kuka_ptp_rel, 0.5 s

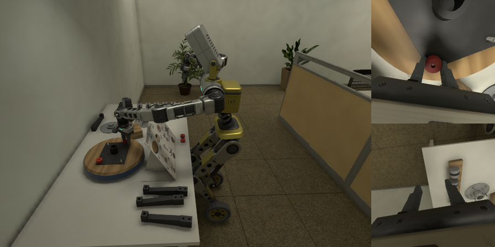R joints 68 123 -65 106 -74 82 156, 231 -570 273, 20 0 -98, -16 99 -3, 52. L joints 83 16 -100 48 93 -77 -91, 587 147 83, 0 0 -100, 83 -56 0, 33. Torso joints 320. Base. Camera 217 1204 839, -1 -86 -51, -100 0 1

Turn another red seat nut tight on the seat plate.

R: PTP_REL {A1 -0.01, A2 0.01, A3 0.21, A4 -0.03, A5 0.06, A6 0.18, A7 0.01}
L: PTP_REL {A1 -0.29, A2 0.12, A3 0.96, A4 -0.01, A5 -0.65, A6 -0.63, A7 -55.72}
L: GRIP(27.8)
SET_torso({t1 -1.0})
